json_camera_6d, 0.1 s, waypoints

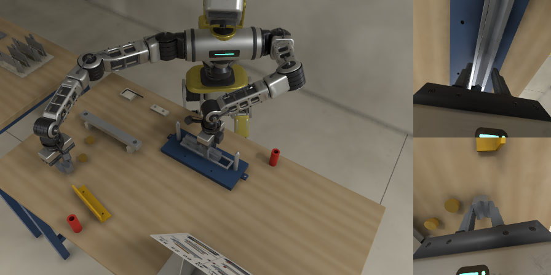R -519 102 1316, -1 64 77, -55 64 -53, 30. L 14 46 1343, -1 64 77, 55 -64 54, 44. Base. Camera 1119, 1 -64 -77
{"right": {"position": [-0.519, 0.102, 1.316], "rotation": [0.833, 0.433, -0.345, -0.553, 0.640, -0.534], "gripper": 0.030}, "left": {"position": [0.014, 0.046, 1.343], "rotation": [-0.836, -0.426, 0.347, 0.549, -0.637, 0.541], "gripper": 0.044}, "base": [0.000, 0.000, 0.000]}

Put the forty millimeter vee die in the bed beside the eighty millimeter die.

{"right": {"position": [-0.519, 0.085, 1.296], "rotation": [0.838, 0.429, -0.337, -0.545, 0.638, -0.544], "gripper": 0.000}, "left": {"position": [0.014, 0.030, 1.324], "rotation": [-0.835, -0.428, 0.347, 0.551, -0.635, 0.542], "gripper": 0.044}, "base": [0.000, 0.000, 0.000]}
